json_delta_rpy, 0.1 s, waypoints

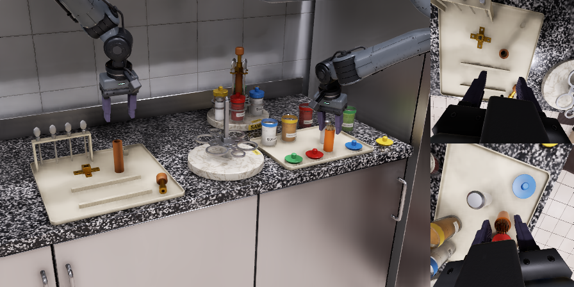R 153 -289 926, 13 -22 -97, -86 -50 0, 46. L 252 375 1041, 21 0 -98, 0 -100 0, 59. Base. Camera -1056 720 1522, 83 -41 -39, -44 -90 1

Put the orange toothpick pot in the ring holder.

{"right": {"position": {"x": -0.2, "y": 0.5, "z": -13.5}, "rotation": {"roll": 0.0, "pitch": -0.2, "yaw": 0.2}}, "left": {"position": {"x": 0.0, "y": -0.4, "z": 0.3}}, "base": {"forward": -0.4, "left": 0.3, "turn_left": 0.0}}
